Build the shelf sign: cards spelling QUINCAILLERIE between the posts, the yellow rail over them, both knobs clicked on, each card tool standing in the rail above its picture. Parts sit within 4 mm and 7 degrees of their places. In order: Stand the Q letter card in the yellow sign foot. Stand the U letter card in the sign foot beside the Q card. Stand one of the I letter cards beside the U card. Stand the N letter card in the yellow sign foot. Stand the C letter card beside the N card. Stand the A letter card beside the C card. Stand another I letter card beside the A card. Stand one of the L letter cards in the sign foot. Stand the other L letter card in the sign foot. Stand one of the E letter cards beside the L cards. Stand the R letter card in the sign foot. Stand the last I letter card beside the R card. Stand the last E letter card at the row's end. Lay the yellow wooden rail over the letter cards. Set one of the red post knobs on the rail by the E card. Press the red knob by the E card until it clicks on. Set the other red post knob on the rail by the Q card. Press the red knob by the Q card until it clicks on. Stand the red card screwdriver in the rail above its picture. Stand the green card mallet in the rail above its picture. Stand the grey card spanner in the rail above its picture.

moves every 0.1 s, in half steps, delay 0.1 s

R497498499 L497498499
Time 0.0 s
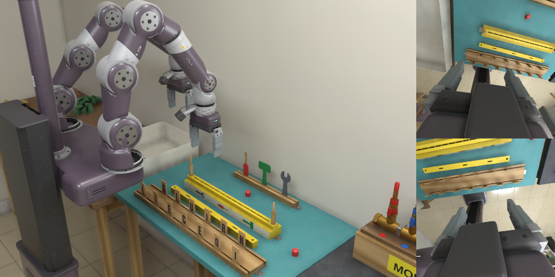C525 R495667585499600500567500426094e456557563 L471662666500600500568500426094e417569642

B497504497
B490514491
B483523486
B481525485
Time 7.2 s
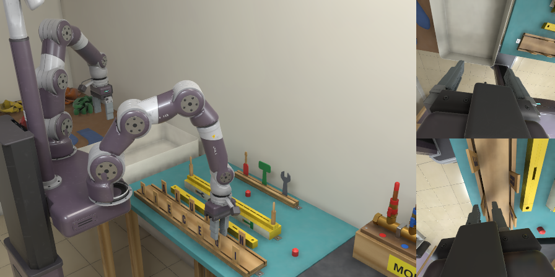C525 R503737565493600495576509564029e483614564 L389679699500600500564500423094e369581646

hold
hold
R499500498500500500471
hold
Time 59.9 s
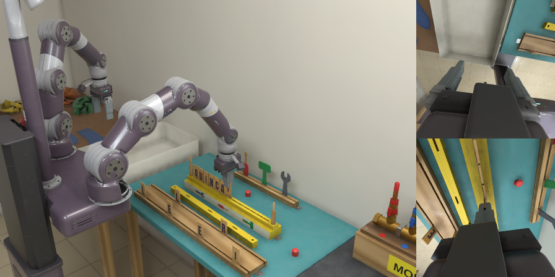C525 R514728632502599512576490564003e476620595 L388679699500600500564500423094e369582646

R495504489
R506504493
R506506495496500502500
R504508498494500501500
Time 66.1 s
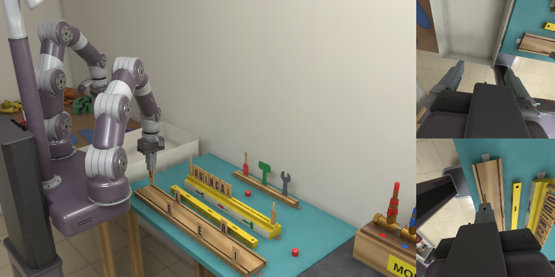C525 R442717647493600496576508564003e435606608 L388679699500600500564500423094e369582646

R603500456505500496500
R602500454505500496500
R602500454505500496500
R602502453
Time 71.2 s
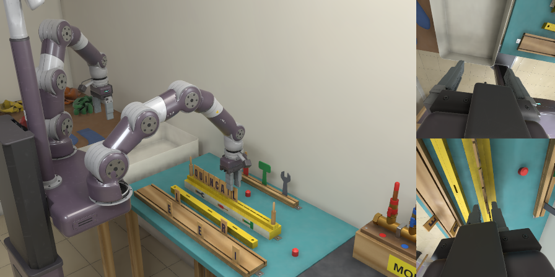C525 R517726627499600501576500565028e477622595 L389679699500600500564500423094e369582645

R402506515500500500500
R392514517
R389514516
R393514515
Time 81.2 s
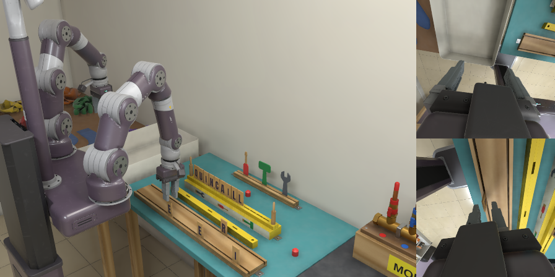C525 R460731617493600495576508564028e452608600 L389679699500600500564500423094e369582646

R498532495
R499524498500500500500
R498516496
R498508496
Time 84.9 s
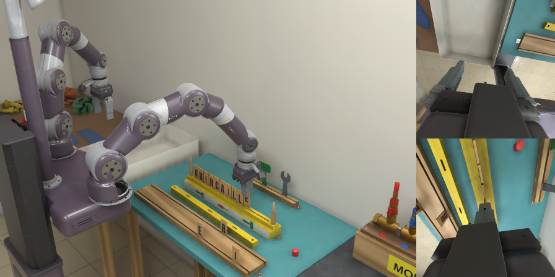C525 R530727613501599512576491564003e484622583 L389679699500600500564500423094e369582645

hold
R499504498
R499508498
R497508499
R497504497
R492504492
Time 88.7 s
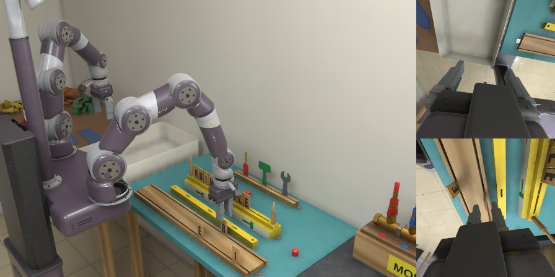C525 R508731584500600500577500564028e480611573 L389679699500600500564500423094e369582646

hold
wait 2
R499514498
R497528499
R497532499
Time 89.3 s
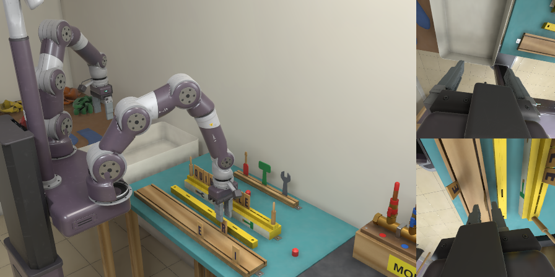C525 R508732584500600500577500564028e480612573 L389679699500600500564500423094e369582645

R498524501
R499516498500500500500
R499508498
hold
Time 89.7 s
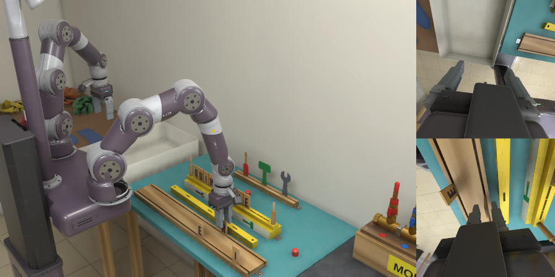C525 R508738584500600500577500564028e483616574 L389679699500600500564500423094e369582645

hold
R500498500500500500472
hold
hold
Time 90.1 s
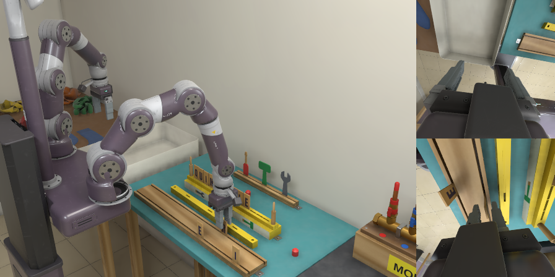C525 R508738584500600500577500564016e483617574 L389679699500600500564500423094e369582645

R497498499
R497494499
R497474499
R500448500
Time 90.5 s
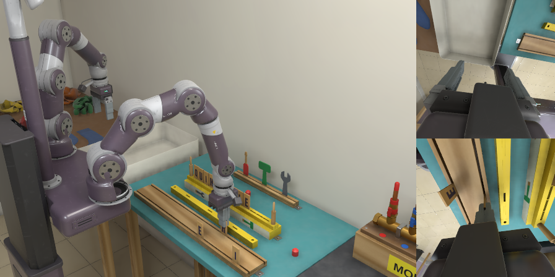C525 R508738584499600500577500564003e483617574 L389679699500600500564500423094e369582645

R506418504
R514404511503500501500
R540418530506498499500
R564450550509498500500
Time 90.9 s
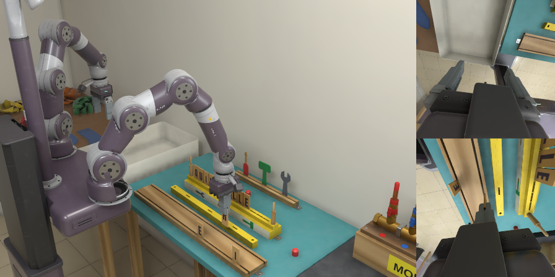C525 R510723585500600501577499564003e476606572 L389679699500600500564500423094e369582645

R583482564509500500500
R590502569511500500500
R582520566512500497500
R568530559511500495500
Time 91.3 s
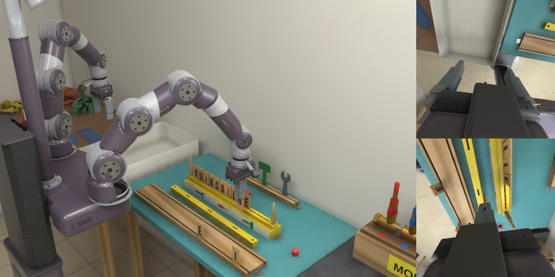C525 R525718598499600506576496564003e481611575 L389679699500600500564500423094e369582646

R539534539509500496500
R515534519
R503526507
R501516502
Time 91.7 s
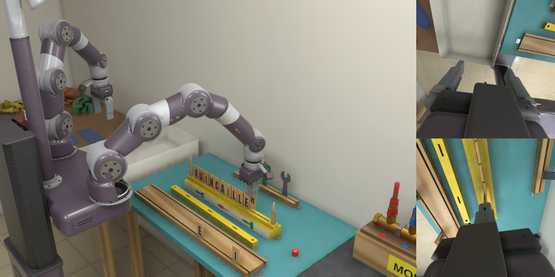C525 R535725607501599512576492564003e487621579 L389679699500600500564500423094e369582645

R499506498502500499500
hold
hold
R497498499
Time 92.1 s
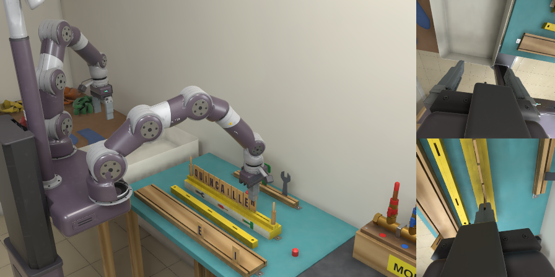C525 R535727607501599513576491564003e487623579 L389679699500600500564500423094e369582645

hold
hold
R499502498
R499506498
R499508498
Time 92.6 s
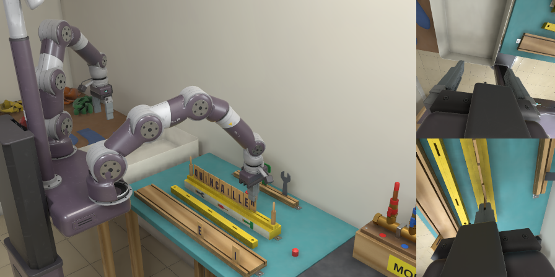C525 R535727607501599513576491564003e488623579 L389679699500600500564500423094e369582645

R498506496
R492504492
R489504490
R496504491
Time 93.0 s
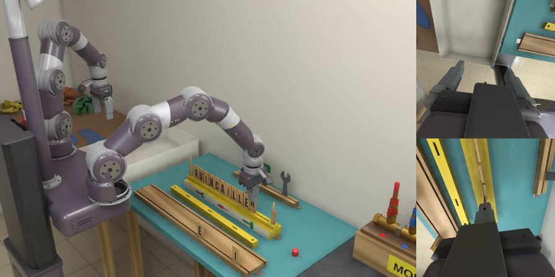C525 R535728606502599513576490564003e488624579 L388679699500600500564500423094e369582645

R504502494
R505504496496500502500
R502508499494500501500
R501514506483500501500
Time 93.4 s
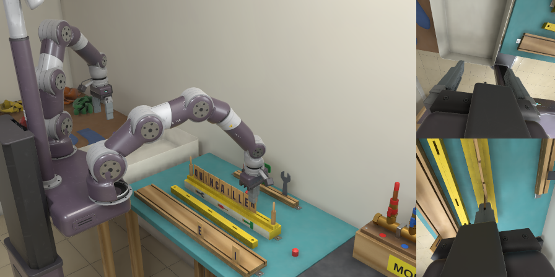C525 R535729606500599513576491564003e488624579 L388679699500600500564500423094e369582645

R499520512477502502500
R500514509483502501500
R499504503
hold
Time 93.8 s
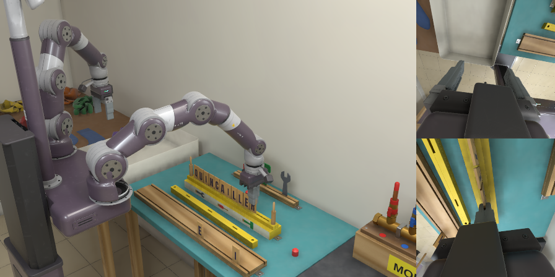C525 R536732608499600500577501564003e489629584 L389679699500600500564500423094e369582645

hold
R499498498500500500525
hold
hold
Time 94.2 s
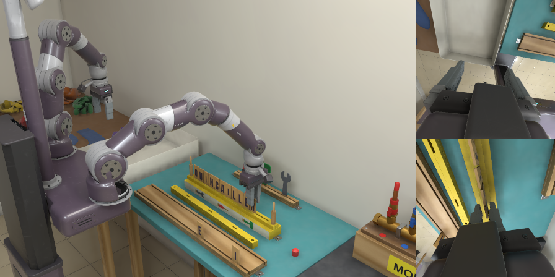C525 R536732608500600500577500564028e489629584 L389679699500600500564500423094e369582645

hold
R497494499
R497478499
R496462495
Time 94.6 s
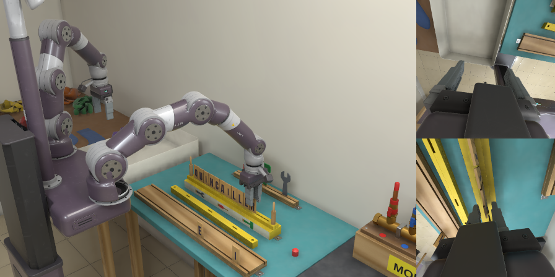C525 R535732608500600500577500564028e488629584 L389679699500600500564500423094e369582645

R493458479
R488468457
R478486431499500503500
R470502408497500503500
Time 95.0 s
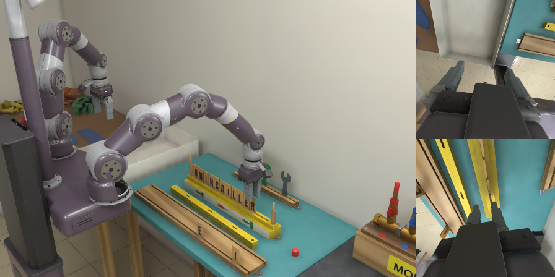C525 R534724602500600500577500564028e486622581 L389679699500600500564500423094e369582645

R471510399495500504500
R470512397495500504500
R468512398495500504500
R468512398
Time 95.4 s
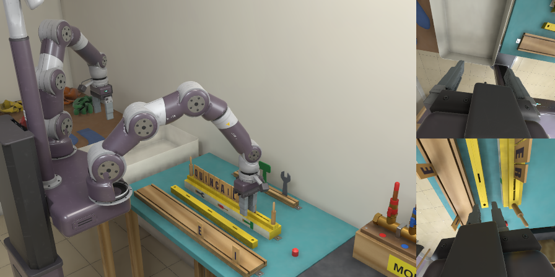C525 R528727582497600498577503564028e486617571 L389679699500600500564500423094e369582645

R468512398497500503500
R468512398495500504500
R470512404495500504500
R475510415
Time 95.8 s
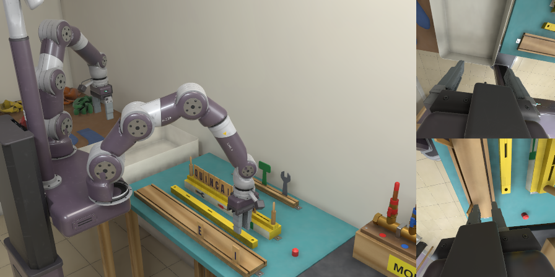C525 R521729561495600497577506564028e486614560 L389679699500600500564500423094e369582645

R480506436496500502500
R486504458
R492502477
R495500489498500501500
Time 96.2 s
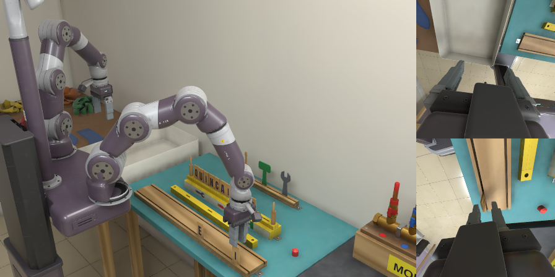C525 R518731549493600495577508564028e486614552 L389679699500600500564500423094e369582646

R498498495
hold
hold
hold
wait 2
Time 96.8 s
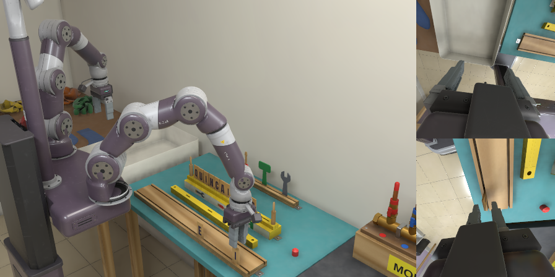C525 R518731548493600494577509564028e486614551 L389679699500600500564500423094e369582646

hold
R496498500
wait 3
R497514499
R496528500
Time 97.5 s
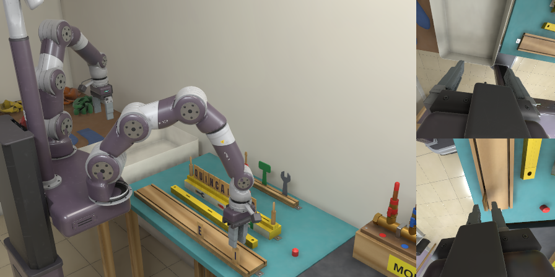C525 R517731548493600494577509564028e486614551 L389679699500600500564500423094e369582646

R496532500500498500500
R496524500
R495516498
R497508499
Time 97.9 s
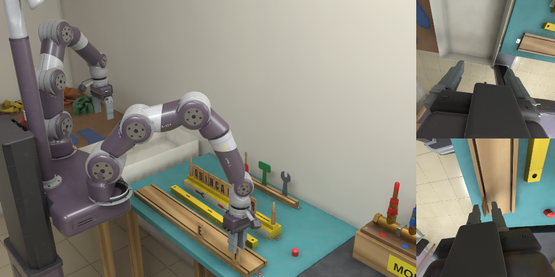C525 R517737548493600494576509564028e488619551 L389679699500600500564500423094e369582646

hold
hold
R497498499502500499472
hold
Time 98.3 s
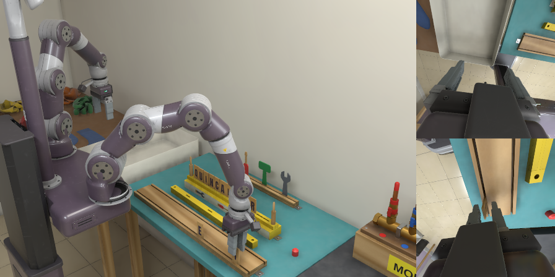C525 R517738548493600494576509564028e489619551 L389679699500600500564500423094e369582646

R497498499500500500500
hold
R497494499
R498476501
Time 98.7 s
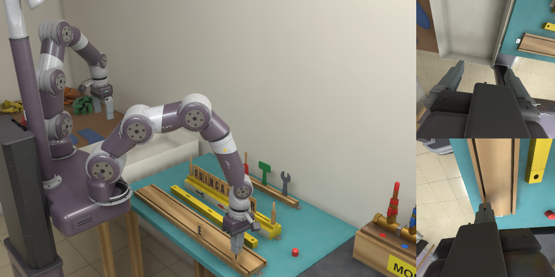C525 R517738548493600495576508565003e489619551 L389679699500600500564500423094e369582646

R501452502
R505424511
R512408523502500499500
R523418547504500498500
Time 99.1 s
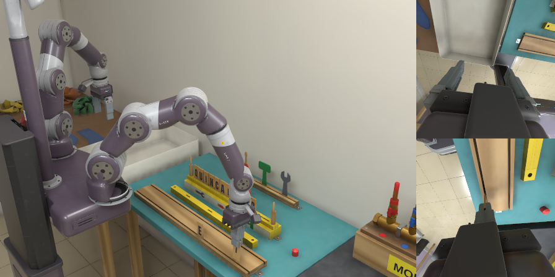C525 R517730549493600495576508564003e485613552 L389679698500600500564500423094e369582645

R532444571506500499500
R541472591510500498500
R544492599511500495500
R544504603511500495500
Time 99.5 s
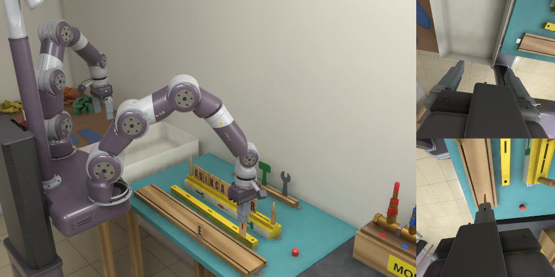C525 R524717562495600498576505565003e482608558 L389679699500600500564500423094e369582646

R544506603511500495500
R544506603511500495500
R545506601512500492500
R539516592513500494500
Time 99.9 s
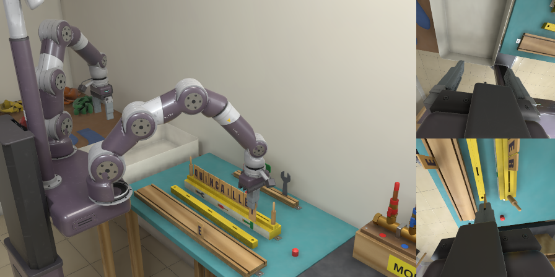C525 R533718584497600505576499565003e486614568 L389679699500600500564500423094e369582645

R532526582513502494500
R519532553509502496500
R509530525505500496500
R501522506503500497500
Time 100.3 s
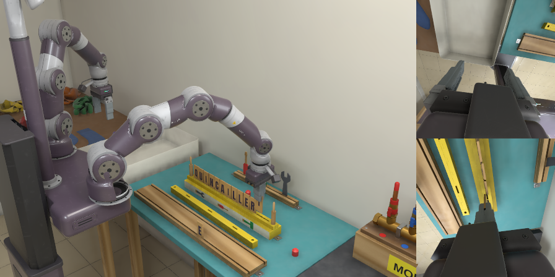C525 R540723600500599511576493564003e489623575 L389679699500600500564500423094e369582645

R498512501
R497504499502500499500
hold
hold
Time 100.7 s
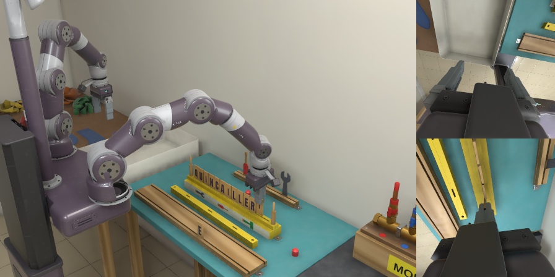C525 R540727601502599513576491564003e490625575 L389679699500600500564500423094e369582645

hold
hold
R497504499
R496508500
R496508500
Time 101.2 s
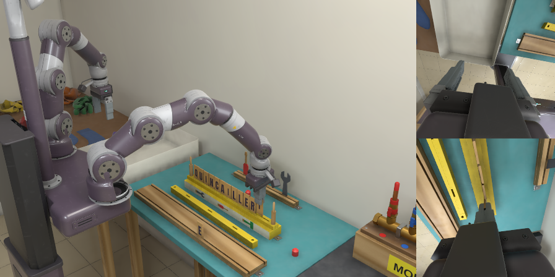C525 R540727601501599513576490564003e490625575 L389679699500600500564500423094e369582645

R497506499
R491504495
R489502490
R496504491
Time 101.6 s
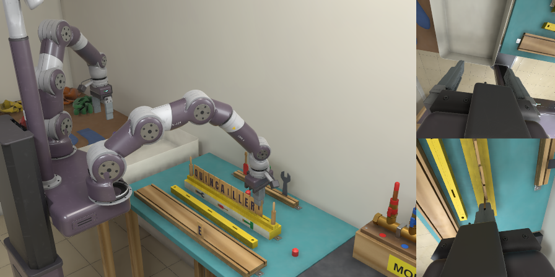C525 R540728601502599513576490564003e490625575 L388679699500600500564500423094e369582645

R504502494
R505504496495500502500
R503506501494500501500
R499514507483500501500
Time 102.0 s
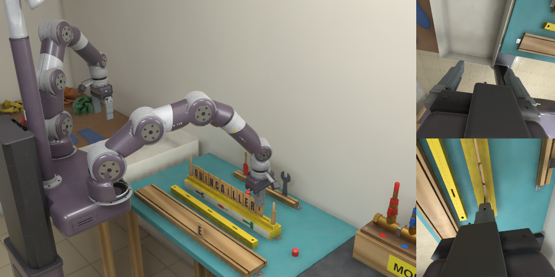C525 R540729600501599512576491564003e490626575 L388679699500600500564500423094e369582645

R499520512477500503500
R498516510482500504500
hold
hold
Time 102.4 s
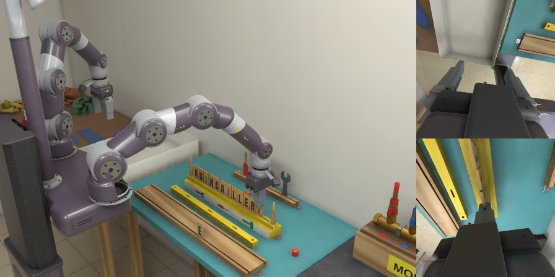C525 R540732602499600499576501565003e491631581 L389679699500600500564500423094e369582645

hold
R497498499500500500525
hold
R498498501
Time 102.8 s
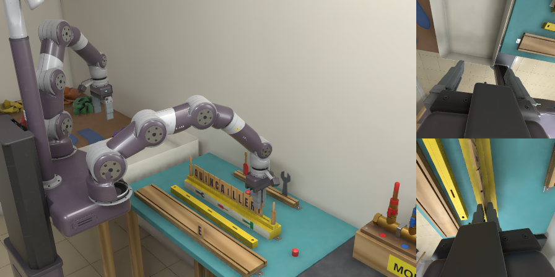C525 R540732602499600500576501565026e491631581 L389679699500600500564500423094e369582645

hold
R499494498
R499476498
R495460498
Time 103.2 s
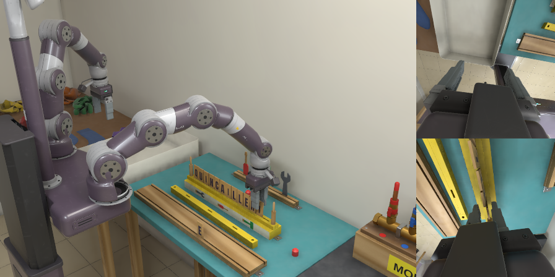C525 R540732602499600500576501565028e491631581 L389679699500600500564500423094e369582645

R474458492
R450470481498500501500
R425490470497500503500
R407504463497500503500
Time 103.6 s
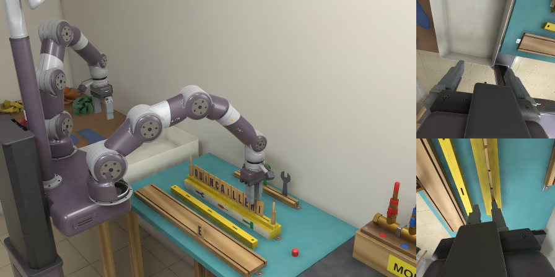C525 R534725600499600499576501565028e487623580 L389679699500600500564500423094e369582645

R397512460496500506500
R394514459
R397516460495500504500
R394516459495500504500e477470497 Le501502502
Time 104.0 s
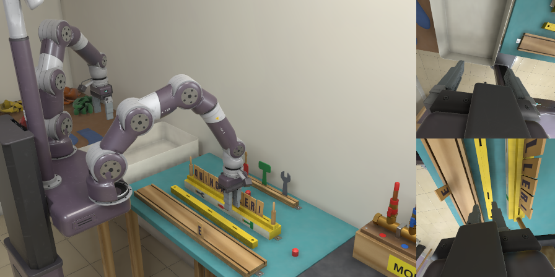C525 R513727592497600497576504564028e480613577 L389679699500600500564500423094e369582645

R401514461496500506500
R409512464
R431510472
R454506481499500503500
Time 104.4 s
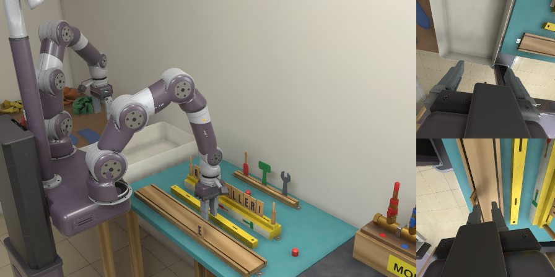C525 R493730584494600495576507564028e475608577 L389679699500600500564500423094e369582645

R474502490
R487500495499500503500
R494500496
hold
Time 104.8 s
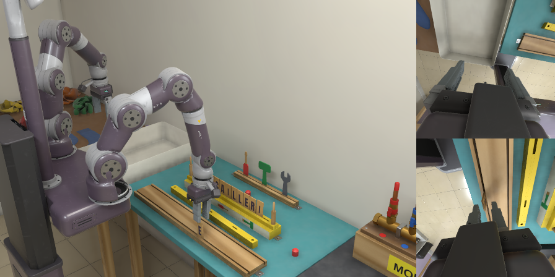C525 R489731583493600495576509564028e474607576 L389679699500600500564500423094e369582646

hold
hold
hold
R497514499
R497528497
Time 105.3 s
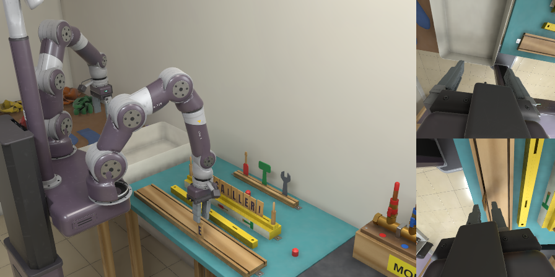C525 R489731582493600495576509564028e474607576 L389679699500600500564500423094e369582645

R497530497
R497524497
R497516499
R497508499
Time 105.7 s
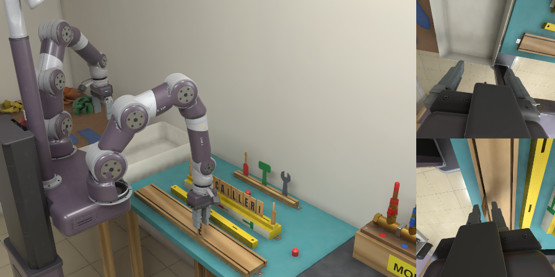C525 R488738582493600494576509564028e477612578 L389679699500600500564500423094e369582645

R499504498
hold
hold
R497498499500500500472
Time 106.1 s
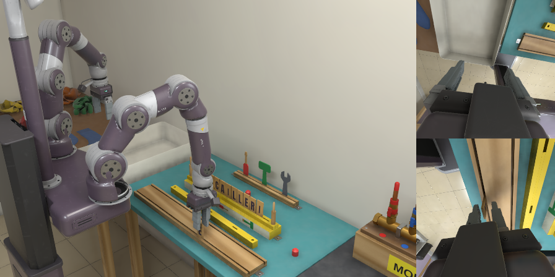C525 R488738582493600494576509564028e478614578 L389679699500600500564500423094e369582645

hold
hold
hold
R499494498
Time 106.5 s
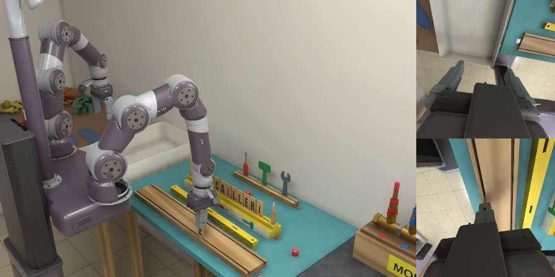C525 R488738582493600495576509564003e478613578 L389679699500600500564500423094e369582645

R500474500
R503448501
R514418502
R529404507502500499500
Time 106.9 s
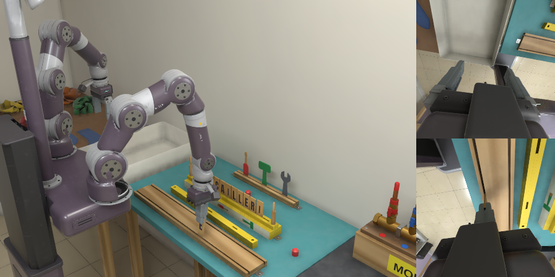C525 R489731582493600495576509564003e475609577 L389679699500600500564500423094e369582645

R561420508504500498500
R589446509505500498500
R609476508507500497500
R615494508509500496500
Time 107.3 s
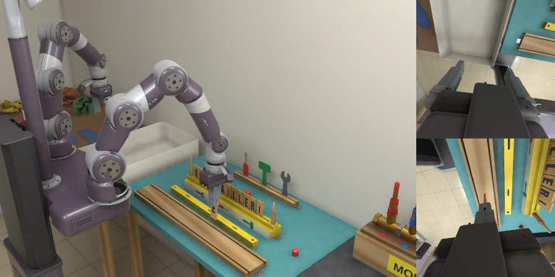C525 R503717584494600498576506564003e471601572 L388679699500600500564500423094e369582646

R617502507509500496500
R617502507508500494500
R615504512510500493500
R611508518510500493500
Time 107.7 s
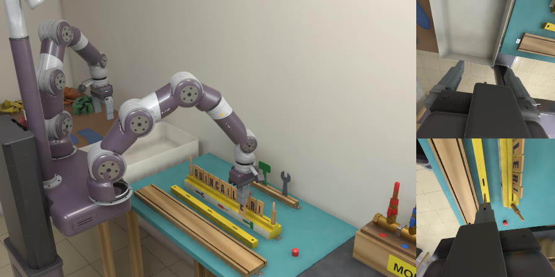C525 R527717586496600504576501565003e481609570 L389679699500600500564500423094e369582645

R593518531512500492500
R569526537511500491500
R540534530508500492500
R514534518506500495500
